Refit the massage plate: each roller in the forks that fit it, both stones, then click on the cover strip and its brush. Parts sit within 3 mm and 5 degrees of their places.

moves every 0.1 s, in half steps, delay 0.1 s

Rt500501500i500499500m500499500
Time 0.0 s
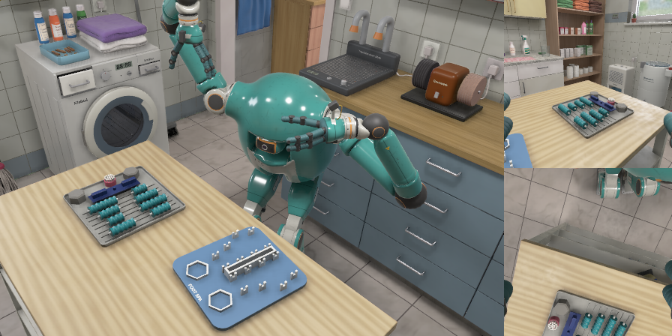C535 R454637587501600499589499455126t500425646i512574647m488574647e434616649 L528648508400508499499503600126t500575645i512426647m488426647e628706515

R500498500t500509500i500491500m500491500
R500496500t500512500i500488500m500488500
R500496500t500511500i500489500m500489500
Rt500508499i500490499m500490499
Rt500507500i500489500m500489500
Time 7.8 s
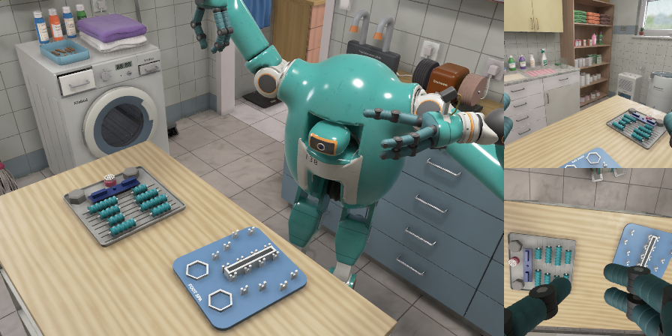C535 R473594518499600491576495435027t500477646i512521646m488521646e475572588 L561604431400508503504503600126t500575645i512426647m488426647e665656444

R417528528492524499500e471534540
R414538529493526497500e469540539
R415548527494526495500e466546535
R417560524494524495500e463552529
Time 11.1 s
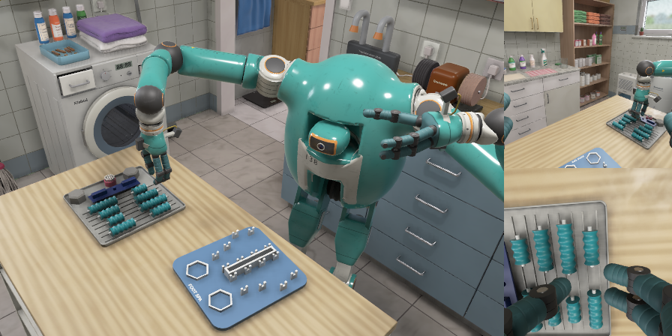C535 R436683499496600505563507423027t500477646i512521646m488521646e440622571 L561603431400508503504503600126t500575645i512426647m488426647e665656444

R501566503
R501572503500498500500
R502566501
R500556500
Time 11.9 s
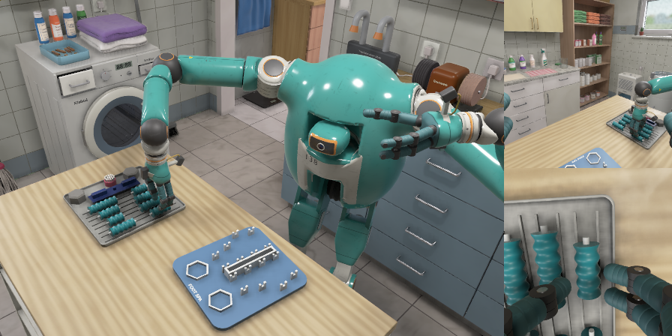C535 R437704500495600505564507424027t500477646i512521646m488521646e439630570 L561603431400508503504503600126t500575645i512426647m488426647e665656444

hold
hold
R500504500
R501510503502498501500
R501514503
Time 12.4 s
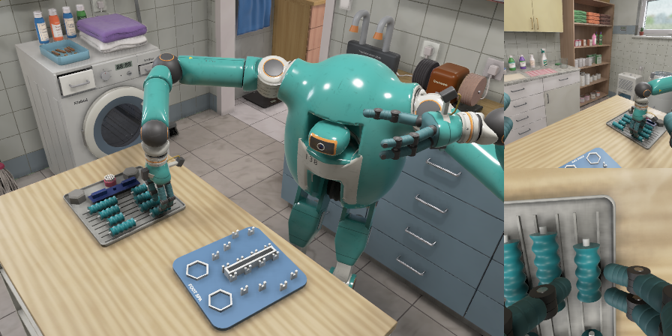C535 R437705500495600505564507424027t500477646i512521646m488521646e439630570 L561603431400508503504503600126t500575645i512426647m488426647e665656444

R500516500500500500500
R500516500
R499514502
R499508502
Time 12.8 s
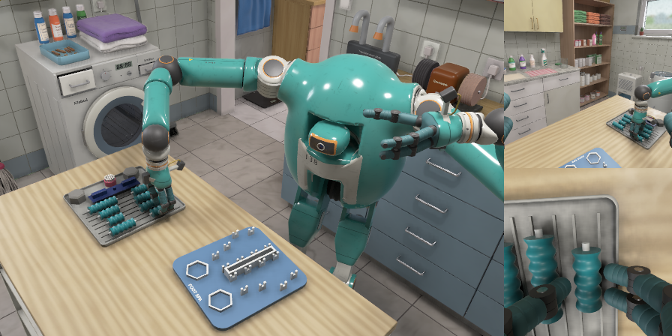C535 R437708500495600506565507424027t500477646i512521646m488521646e439632569 L561603431400508503504503600126t500575645i512426647m488426647e665656444

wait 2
R500500500t500504500i500497500m500497500
Rt500505500i500496500m500496500
Rt500505500
Rt500505500i500496500m500496500
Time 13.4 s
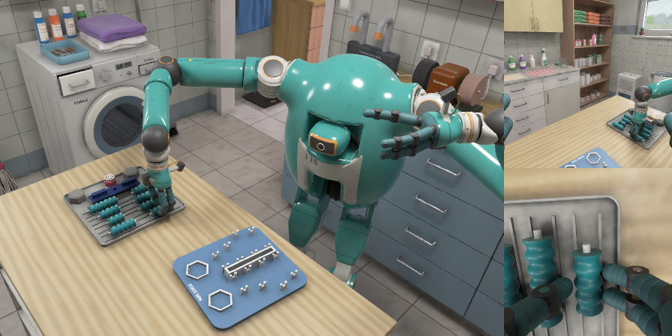C535 R437709500495600506565507424023t500479646i512520646m488520646e439632570 L561603431400508503504503600126t500575645i512426647m488426647e665656444

Rt500501500i500496500m500496500
Rt500504498i500498499m500498499
R500498500t500506498i500497499m500497499
R500484500t500508498i500496499m500496499
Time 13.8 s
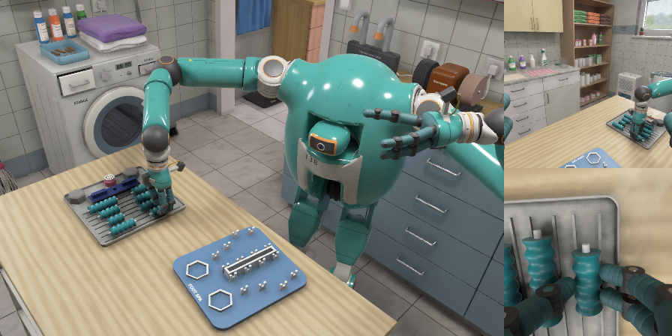C535 R437709500495600506565507424019t500482646i512518647m488518646e439632570 L561603431400508503504503600126t500575645i512426647m488426647e665656444

R501464498t500507498
R510442493t500506498
R518428484500498500500t500505498i500495498m500495498
R527440475501490503500
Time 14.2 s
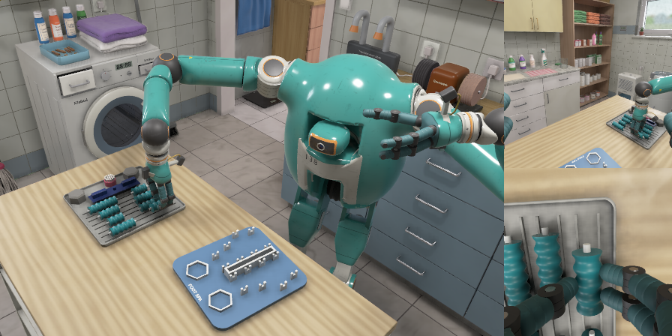C535 R438701500495600505565507424018t500483646i512518647m488518647e439629570 L561603431400508503504503600126t500575645i512426647m488426647e665656444

R536464470499480506500
R542484464500472511500e501496463
R548492458500466511500
R555498450500464511500
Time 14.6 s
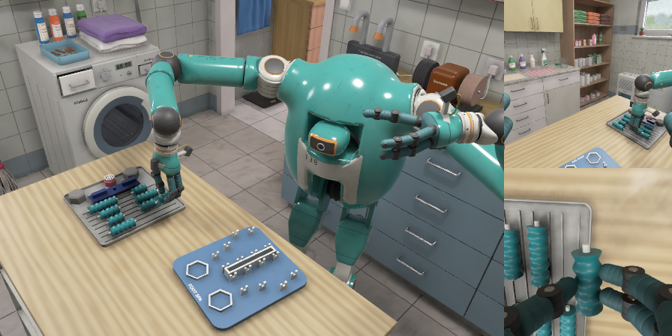C535 R445692493490599504574510433017t500482646i512517646m488517646e439627564 L561604431400508503504503600126t500575645i512426647m488426647e665656444

R560500446499464513500
R562502445499464513500
R562500445497464512500
R562500445497464512500
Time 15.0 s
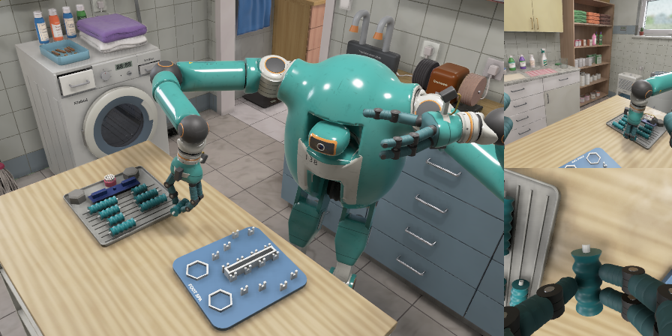C535 R459692480479598499589518459017t500482646i512517646m488517646e441631547 L561603431400508503504503600126t500575645i512426647m488426647e665656444

R562500445499464513500
R562502445499464513500
R562500445499464513500e530500434
R561500447500464511500
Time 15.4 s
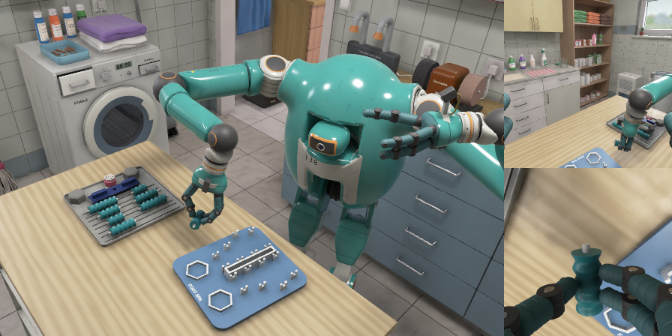C535 R471692469473596492595525481017t500482646i512517646m488517646e445633536 L561603431400508503504503600126t500575645i512426647m488426647e665656444

R562500445498464510500
R562502445497464512500
R560500444499464513500
R562500445499464513500
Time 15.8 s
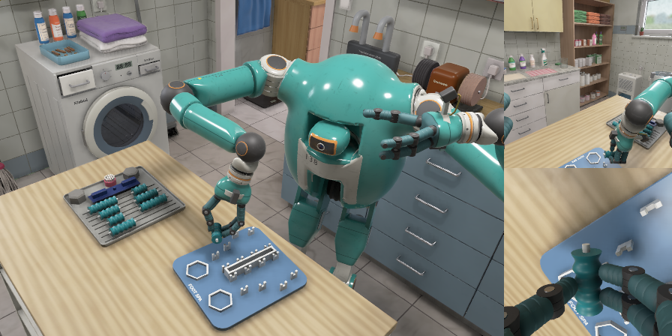C535 R484692457468593482594534506017t500482646i512517646m488517646e453633522 L561604431400508503504503600126t500575645i512426647m488426647e665656444

R562500445497464512500
R561502447498464510500
R559502448500466511500
R548506456500470511500
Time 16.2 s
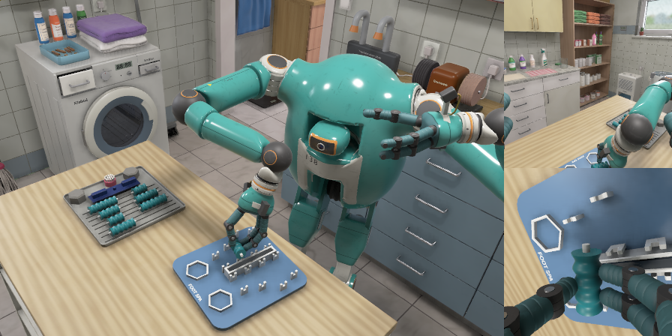C535 R499692443466589471584543534017t500482646i512517646m488517646e465634508 L561603431400508503504503600126t500575645i512426647m488426647e665656444

R537514466499476508500e529498474
R522526479498486504500
R511532490
R503522497
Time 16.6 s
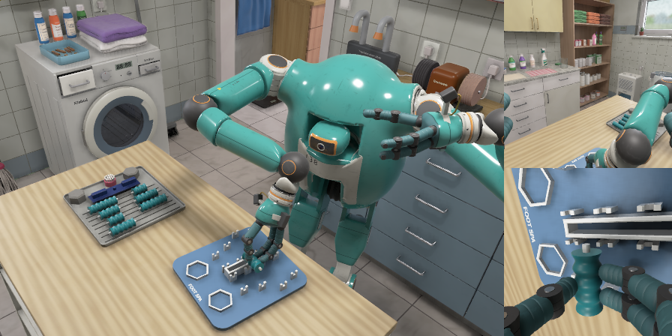C535 R506696436466588466576547545017t500482646i512517646m488517646e470634504 L561604431400508503504503600126t500575645i512426647m488426647e665656444

hold
hold
hold
R503508497500498500500
R505514494
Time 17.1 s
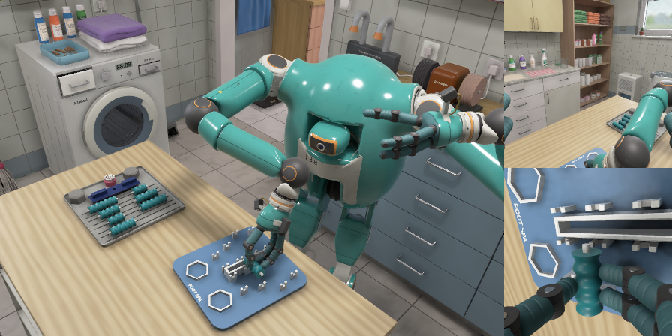C535 R506698436466587466576547545017t500482646i512517646m488517646e470636504 L561603431400508503504503600126t500575645i512426647m488426647e665656444

R502514496
R499510502
R498510504502500501500
R500512500505500502500
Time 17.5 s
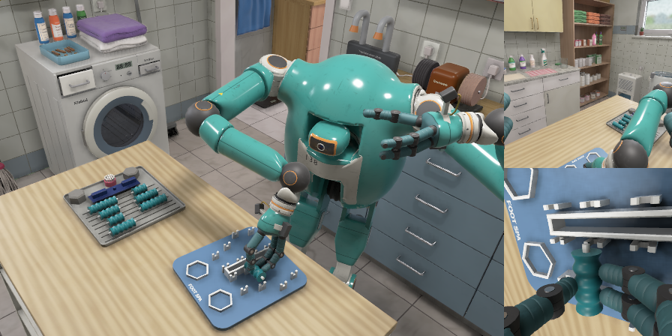C535 R507701435466587465575547546017t500482646i512517646m488517646e471637503 L561603431400508503504503600126t500575645i512426647m488426647e665656444

R501514498508500506500
R501516498508500506500
R502514496508500506500
R503514497506500505500
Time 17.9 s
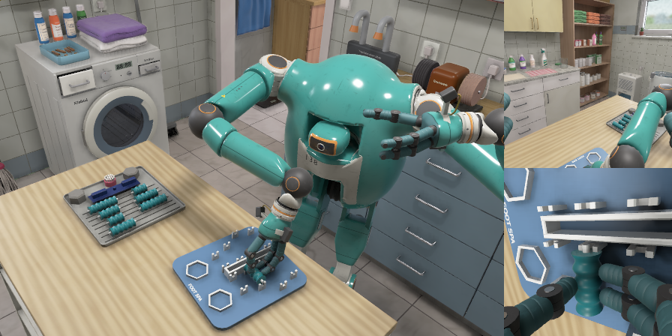C535 R507705435463588470574547548017t500482646i512517646m488517646e474639501 L561603431400508503504503600126t500575645i512426647m488426647e665656444

hold
R501502498502500501500
R500500500
hold
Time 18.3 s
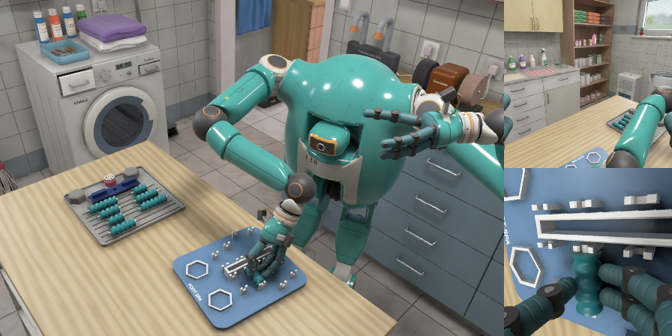C535 R507706435461588473573547550017t500482646i512517646m488517646e476639500 L561603431400508503504503600126t500575645i512426647m488426647e665656444

R500500500t500505498i500497499m500497499
Rt500502500i500499500m500499500
Rt500499500i500501500m500501500
Rt500498500i500502500m500502500
Rt500497500i500504500m500504500
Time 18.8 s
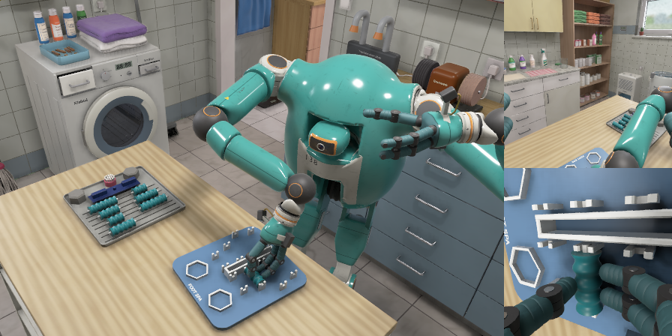C535 R507706435461588473573547550019t500482646i512518646m488518646e476639500 L561603431400508503504503600126t500575645i512426647m488426647e665656444

Rt500497500
Rt500497500i500502500m500502500
hold
R502498501
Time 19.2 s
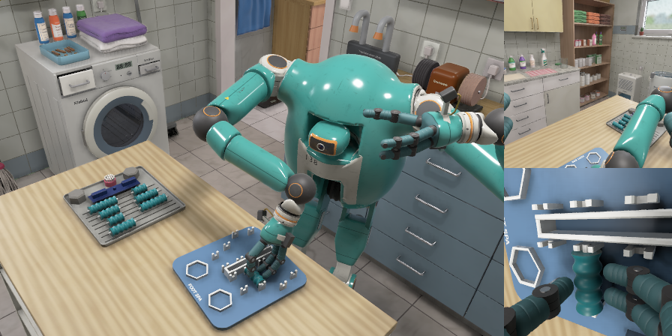C535 R507706435461588473573547550026t500478646i512521646m488521646e476639500 L561603431400508503504503600126t500575645i512426647m488426647e665656444

R506482505
R512464512
R501444527
R487436538502498501500
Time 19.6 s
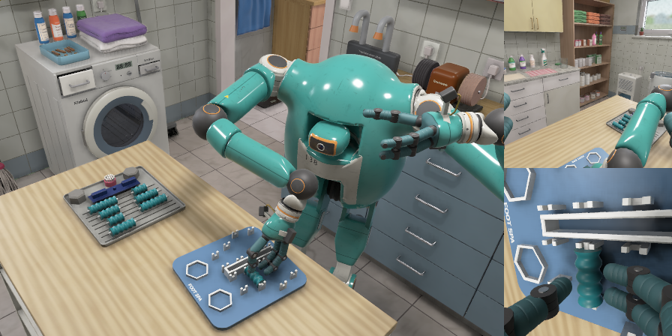C535 R509701437461588473573547550027t500477646i512521646m488521646e474635501 L561603431400508503504503600126t500575645i512426647m488426647e665656444

R477452531507486499500
R471480520512472499500
R456496520514466498500
R441498524514464498500
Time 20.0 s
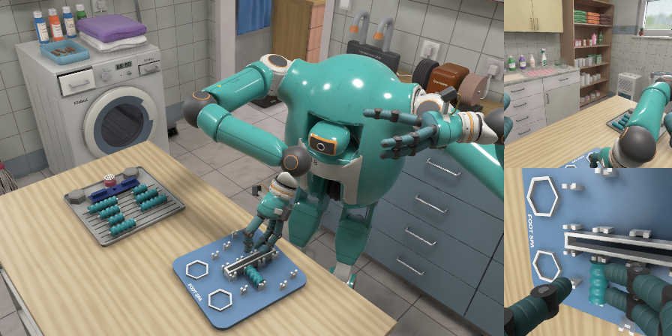C535 R505692442464589472567545559027t500477646i512521646m488521646e468631505 L561603431400508503504503600126t500575645i512426647m488426647e665656444

R430498528514466498500
R425500530514466498500e447482564
R425500530514464498500
R425500530513464499500
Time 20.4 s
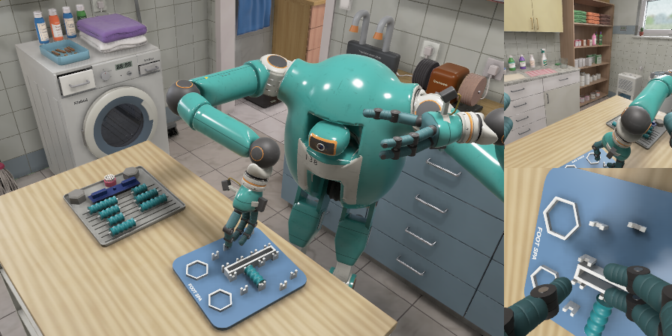C535 R488692449474593474547536581027t500477646i512521646m488521646e453627522 L561603431400507503504504600126t500575645i512426647m488426647e665656444

R425502530515464500500
R425498530516464498500
R425498530514466498500
R425500530514466498500
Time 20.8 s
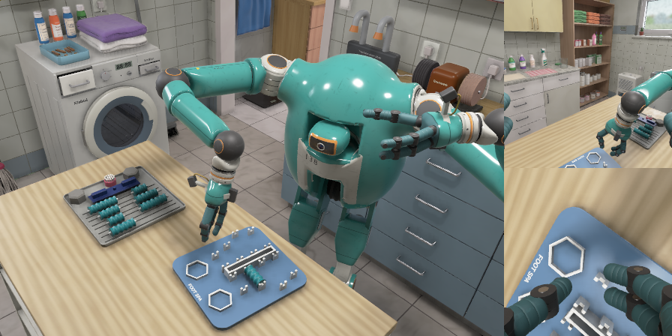C535 R474692455481595478526527593027t500477646i512521646m488521646e448626532 L561603431400508503504503600126t500575645i512426647m488426647e665656444

R425500530514464498500
R426500528514464498500
R426498528513464499500
R428498529513464499500
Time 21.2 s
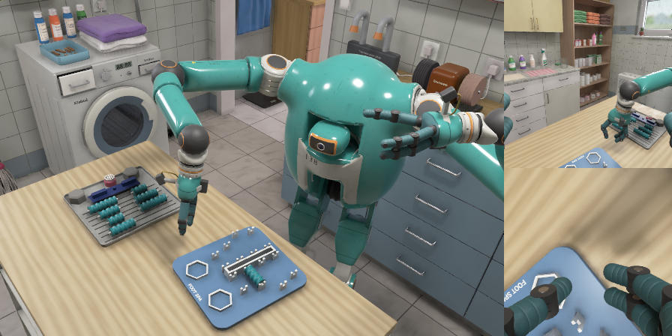C535 R456692463488598484498516599027t500477646i512521646m488521646e443625544 L561603431400508503504503600126t500575645i512426647m488426647e665656444

R427500531514464498500
R426500528514464498500e496492518
R426500528513464499500
R426498528513464499500
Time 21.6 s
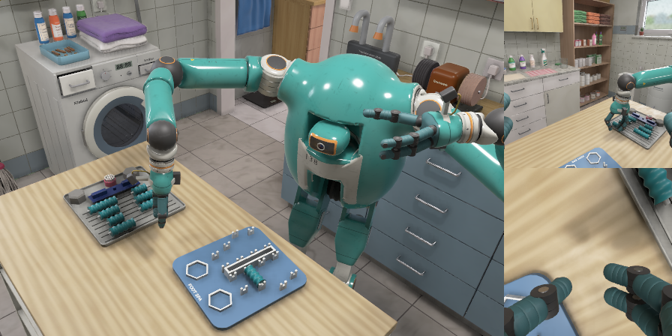C535 R440692469493599491472506596027t500477646i512521646m488521646e442624549 L561603431400508503504503600126t500575645i512426647m488426647e665656444

R426500528514464498500
R429500527514464498500
R442502522513464499500
R455508517513466499500
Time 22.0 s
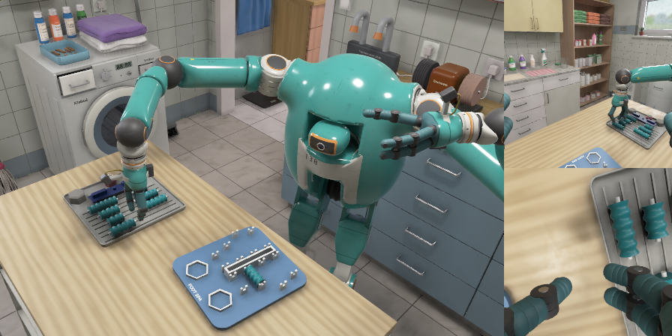C535 R426692475495600499451498587027t500477646i512521646m488521646e442625549 L561603431400508503504503600126t500575645i512426647m488426647e665656444

R458524516509476500500
R457542518504488500500
R469548515
R486542507
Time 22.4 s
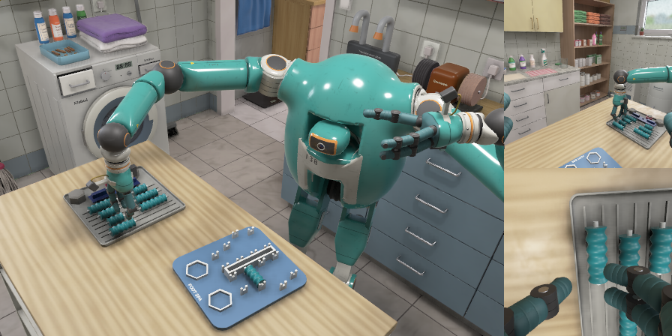C535 R416697479496600505436493577027t500477646i512521646m488521646e442628547 L561603431400508503504503600126t500575645i512426647m488426647e665656444

R497522501
hold
R500500500
hold
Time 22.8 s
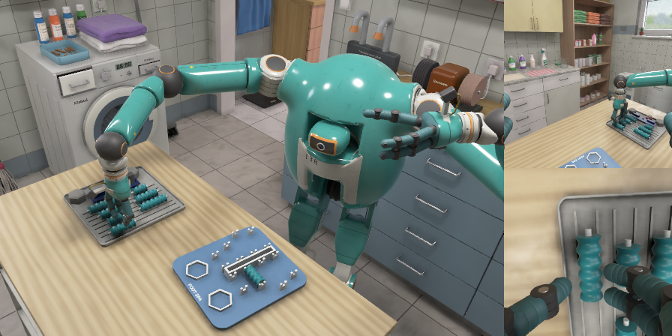C535 R414703480495600505436493576027t500477646i512521646m488521646e442630546 L561603431400508503504503600126t500575645i512426647m488426647e665656444

hold
R496508498500498500500
R494516499
R493520501
R496520500
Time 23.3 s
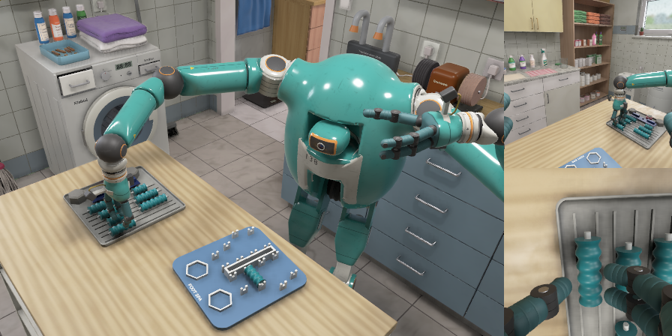C535 R414704480495600505435493576027t500477646i512521646m488521646e442631546 L561603431400508503504503600126t500575645i512426647m488426647e665656444

R497520501
R499518502
R500512500
hold
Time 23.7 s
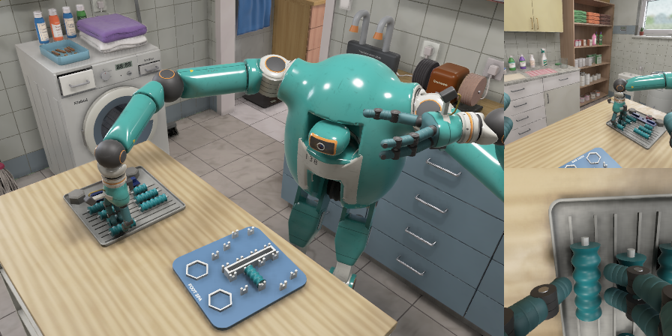C535 R413709481495600505435493576027t500477646i512521646m488521646e442634546 L561603431400508503504503600126t500575645i512426647m488426647e665656444

hold
hold
Rt500506499i500495500m500495500
hold
Rt500506500
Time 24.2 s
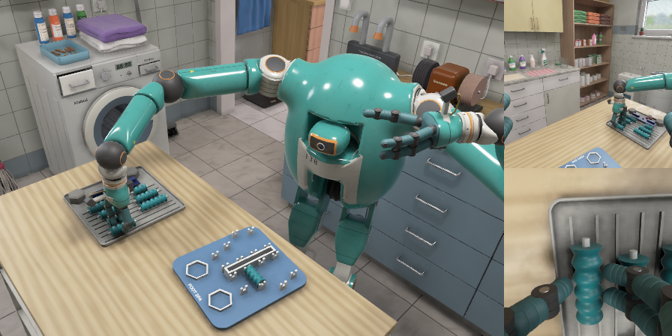C535 R413709481495600505435493576023t500480646i512520646m488520646e442634545 L561603431400508503504503600126t500575645i512426647m488426647e665656444

Rt500501500i500499500m500499500
Rt500506497i500495498m500495498
Rt500513494i500491496m500491496
Rt500516493i500488495m500488495
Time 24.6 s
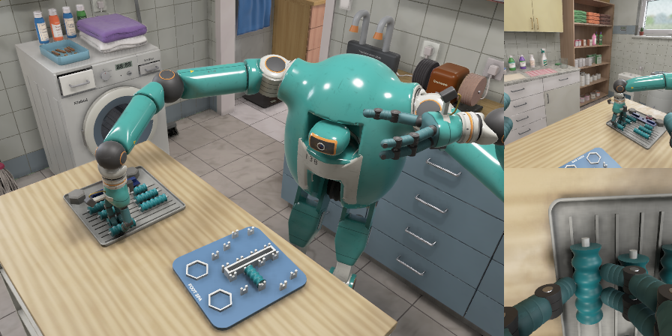C535 R413709481495600505435493576018t500482645i512518646m488518646e442634545 L561603431400508503504503600126t500575645i512426647m488426647e665656444

Rt500513495i500490496m500490496
R500490500t500508497i500493498m500494498
R500474500t500504499i500497499m500497499
R504452500
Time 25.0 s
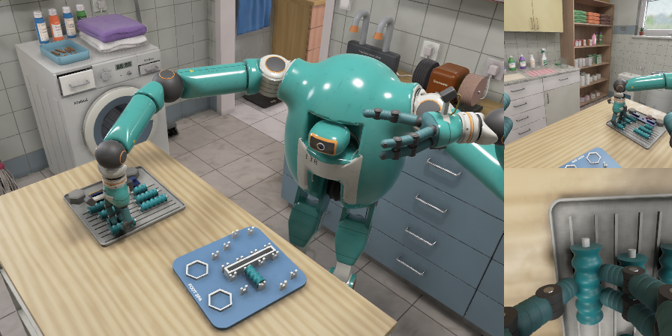C535 R413708481495600505435493576018t500482645i512518646m488517646e442634545 L561603431400508503504503600126t500575645i512426647m488426647e665656444

R518432499
R529432498499494502500
R544450496500486504500
R553474495500476509500
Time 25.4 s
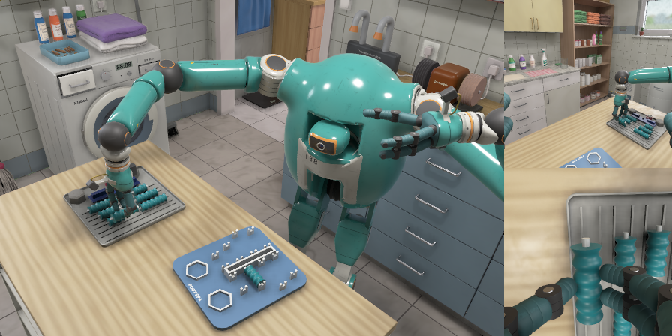C535 R417695480494600505433493574019t500482645i512518646m488518646e442627548 L561603431400507503504503600126t500575645i512426647m488426647e665656444

R562490493500468511500
R570496492501464512500e500482509
R578498492501464512500
R585500492500464511500
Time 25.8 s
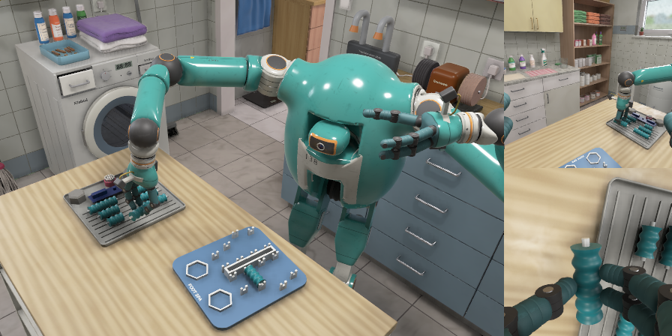C535 R432692478485599502418486555019t500482645i512518646m488518646e441623551 L561603431400508503504503600126t500575645i512426647m488426647e665656444

R587502491500464511500
R587502491500464511500
R587500491501464512500
R586500490501464512500
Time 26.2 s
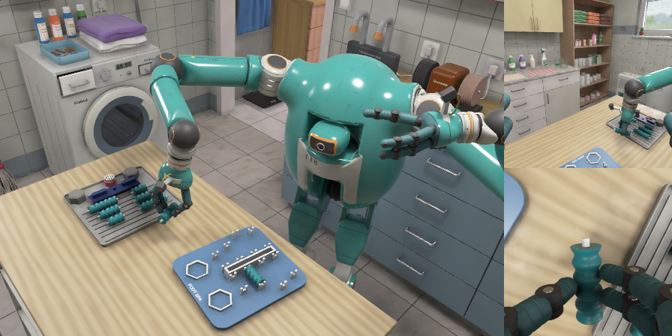C535 R451692476476597497408479532019t500482645i512518646m488518646e442622549 L561603431400508503504503600126t500575645i512426647m488426647e665656444

R587500491500464511500
R586502490500466511500
R586502490500464511500e520496450
R586500490500464511500
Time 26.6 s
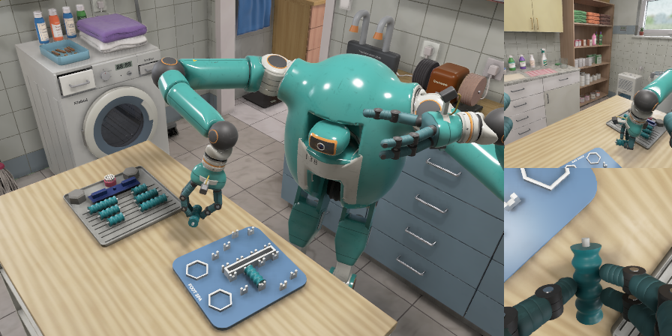C535 R470692474470595489405470506019t500482645i512518646m488518646e444623541 L561603431400508503504503600126t500575645i512426647m488426647e665656444

R587500491501464512500
R587502491501464512500
R586502490500464511500
R585500492500464511500
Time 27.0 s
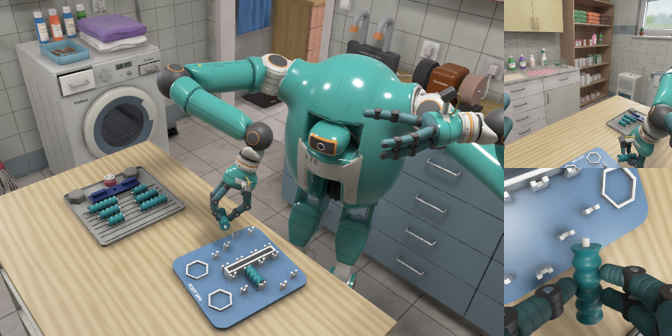C535 R491692471465591479411461477019t500482645i512518646m488518646e452623525 L561603431400508503504503600126t500575645i512426647m488426647e665656444

R586500490500464511500
R578504492500466511500
R562512493500472509500
R539520496499482506500
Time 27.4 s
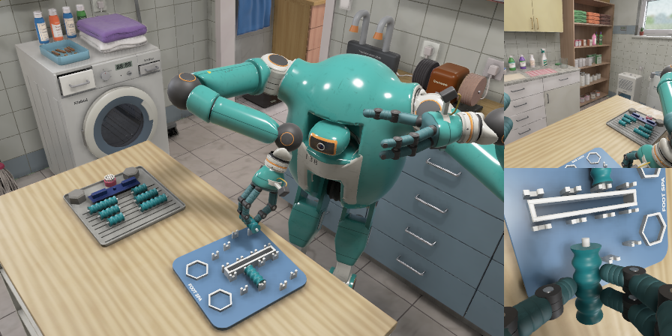C535 R507693469464589470423454456019t500482645i512518646m488518646e461624513 L561603431400508503504503600126t500575645i512426647m488426647e665656444

R521530496
R509530500500498500500
hold
hold
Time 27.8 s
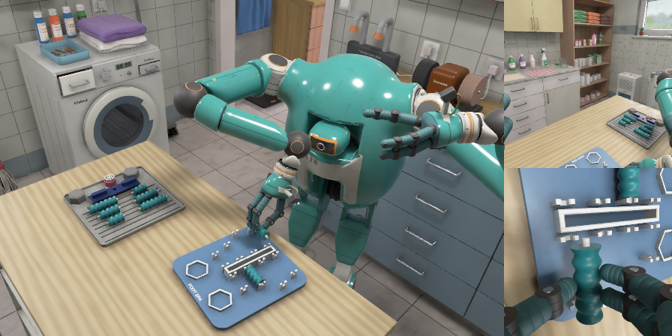C535 R510699469464588469425453453019t500482645i512518646m488518646e463627510 L561603431400508503504503600126t500575645i512426647m488426647e665656444

R500500500
hold
R502504501
R503510499501498498500
R502514501
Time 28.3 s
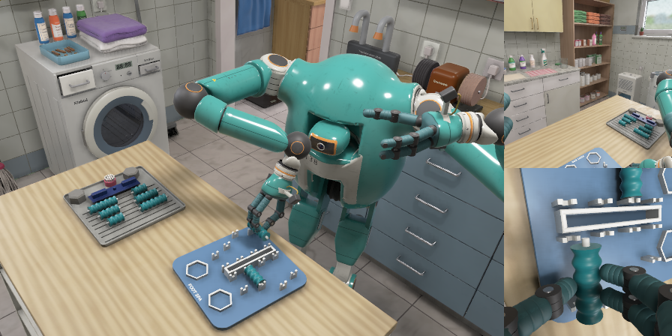C535 R511699469465588469425453453019t500482645i512518646m488518646e463628510 L561603431400508503504503600126t500575645i512426647m488426647e665656444

R498512504
R498510504
R499512502502500501500
R503514499505500502500
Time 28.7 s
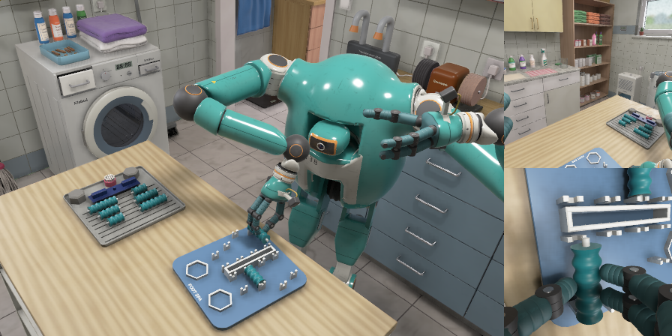C535 R511702469465589469425454452019t500482645i512518646m488518646e463630510 L561603431400508503504503600126t500575645i512426647m488426647e665656444

R503514499507500503500
R501514498506500505500
R502516496506500505500
R503512497505500504500
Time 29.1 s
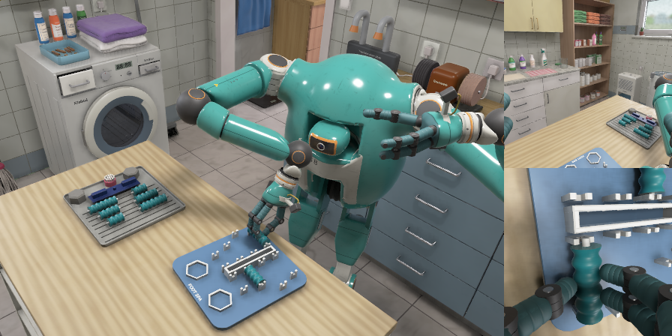C535 R511705469463589473426454450019t500482645i512518646m488518646e465631509 L561603431400508503504503600126t500575645i512426647m488426647e665656444

hold
R500500500
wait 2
Rt500502500i500498500m500498500
Rt500501500i500499500m500499500
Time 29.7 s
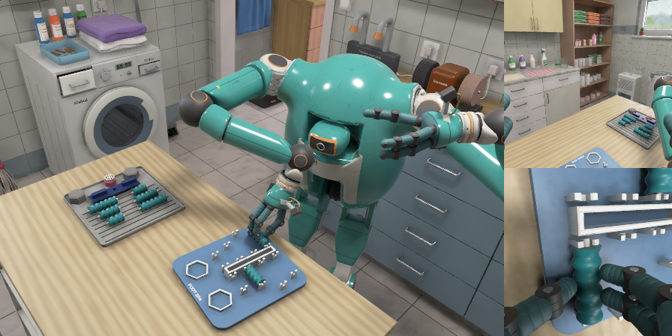C535 R511706469462589474427454450019t500482645i512518646m488518646e466632507 L561603431400508503504503600126t500575645i512426647m488426647e665656444

Rt500499500i500502500m500502500
Rt500497500i500503500m500503500
Ri500503500m500503500
hold
Rt500498500
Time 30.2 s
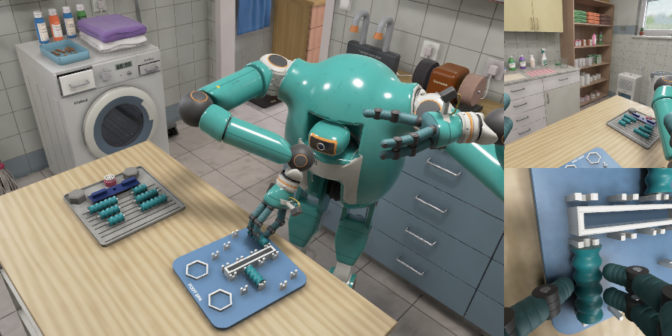C535 R511706469462589474427454450027t500477646i512522647m488521646e466632507 L561603431400508503504503600126t500575645i512426647m488426647e665656444

Rt500498500i500501500m500501500
Ri500501500m500501500
Rm500501500
R503492503
R509474509
R506454516
R489436524
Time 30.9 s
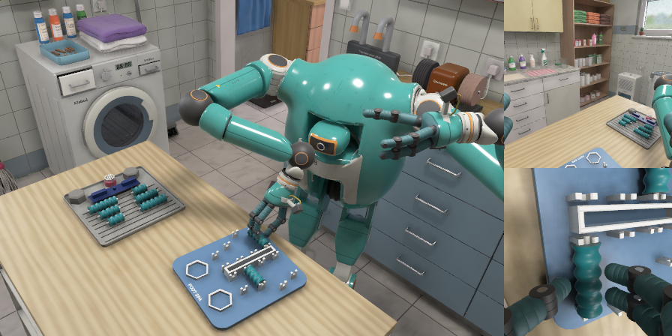C535 R512704469462589474427454450028t500477646i512522647m488522647e466631507 L561603431400508503504503600126t500575645i512426647m488426647e665656444

R472442523499508497500e474454528
R465466515497524497500
R449490510495534496500
R427496506494536495500
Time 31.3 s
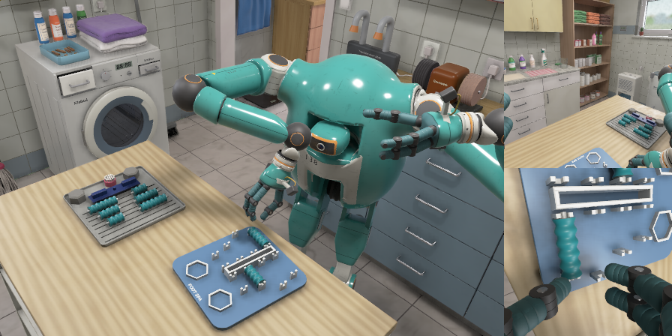C535 R508693474461589476422454456028t500477646i512522647m488522647e462623512 L561604431400508503504503600126t500575645i512426647m488426647e665656444

R408500509494536495500
R403500511494536495500
R404500509493536497500
R405500507493536497500
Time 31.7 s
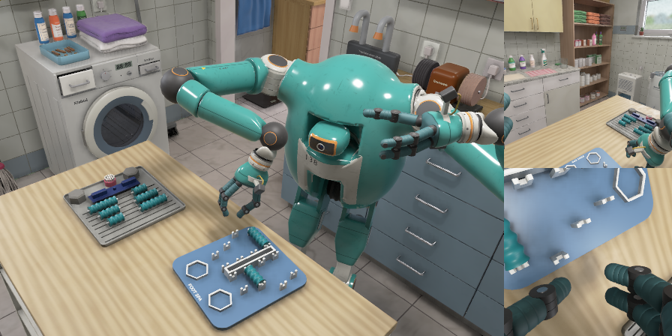C535 R489692476459590483412456481028t500477646i512522647m488522647e452623525 L561603431400508503504503600126t500575645i512426647m488426647e665656444

R404500509494536495500
R404500509494536495500
R404498509494536495500
R404500509494536495500e484494550
